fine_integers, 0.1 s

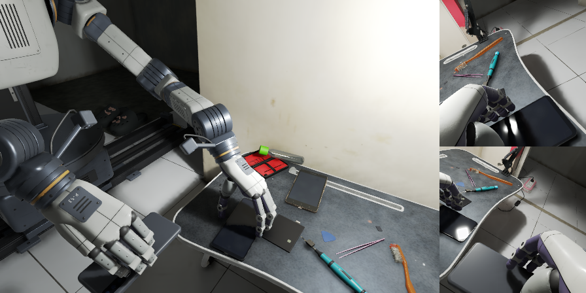R 658 -94 341, 2 26 -97, 99 10 4, 50, tips 17 15 125, 21 71 125, 3 88 126, -13 86 121, -27 78 109. L 751 103 263, 7 -25 -96, -100 -3 -6, 79, tips 15 0 125, 21 -93 126, 4 -93 125, -13 -93 122, -27 -95 107. Camera 931 -235 692, -48 70 -53, 82 57 0
65849,-9435,34078,-19843,-22047,-3058,5001,1673,1475,12459,2097,7143,12454,333,8808,12601,-1276,8611,12144,-2747,7814,10896,75055,10319,26313,21302,-20936,3441,7861,1470,35,12464,2102,-9342,12550,424,-9310,12497,-1272,-9330,12205,-2739,-9503,10700

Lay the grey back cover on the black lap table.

65754,-7788,33769,-19853,-22036,-3079,3478,1586,2862,12263,2095,7150,12452,415,7684,12429,-1260,8297,12107,-2756,7766,10921,75092,10347,26923,21305,-20936,3442,7887,1483,35,12469,2097,-9373,12534,429,-9331,12498,-1268,-9295,12203,-2720,-9433,10721
